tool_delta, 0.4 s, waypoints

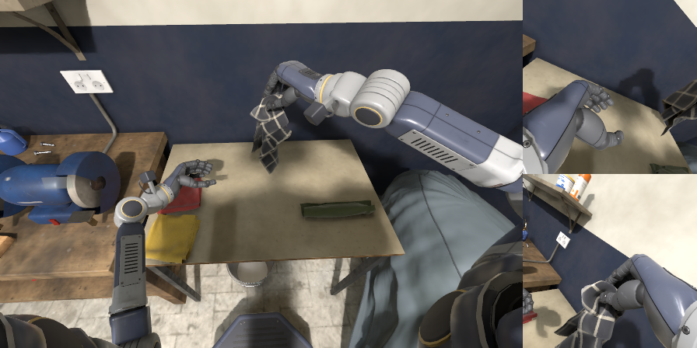R 19 263 447, -49 76 41, -48 -64 61, 1, tips 16 37 126, 22 53 126, 4 53 126, -13 49 122, -28 49 109. L -162 503 421, 89 34 30, 32 0 -95, 50, tips 15 -14 124, 21 -79 125, 4 -80 125, -12 -80 122, -27 -81 109. Base. Head -3 50. Camera 1504, 0 77 64, 100 0 0

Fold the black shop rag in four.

R501500500500501499499t501528488i497485494m501492496r500499499l500500500 L501501500500500500501t500500500i500500500m500501500r500500500 B500500500
